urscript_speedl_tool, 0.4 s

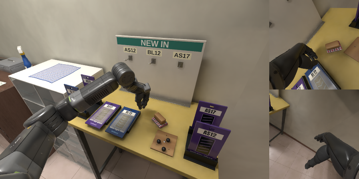R 576 245 -41, 0 100 0, 43 0 90, 96, tips 15 -12 123, 21 106 124, 4 106 125, -13 107 122, -28 104 102. L 16 428 493, -7 99 -8, -68 -10 -73, 2, tips 15 -39 124, 21 -56 126, 4 -55 125, -12 -52 122, -28 -54 110. Base. Head 26 29. Camera 502, -2 55 83, 100 4 0

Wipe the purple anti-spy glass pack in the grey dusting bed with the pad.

speedl(in_tool([-0.001, 0.001, 0.000, 0.00, 0.00, 0.00]), a=5) # right
rq_move(0) # right
set_thumb([0.000, 0.000, 0.000]) # right
set_index([0.000, 0.000, 0.000]) # right
set_middle([0.000, 0.000, 0.000]) # right
set_ring([0.000, 0.000, 0.000]) # right
set_little([0.000, 0.000, 0.000]) # right
speedl(in_tool([0.070, -0.021, -0.016, 0.10, -0.11, 0.36]), a=5) # left
rq_move(162) # left
set_thumb([-0.001, 0.053, 0.002]) # left
set_index([0.001, -0.050, 0.001]) # left
set_middle([0.000, -0.054, 0.001]) # left
set_ring([0.000, -0.056, 0.000]) # left
set_little([-0.003, -0.050, 0.000]) # left
set_base([0.000, 0.000, 0.000])
set_head([0.00, 0.00])
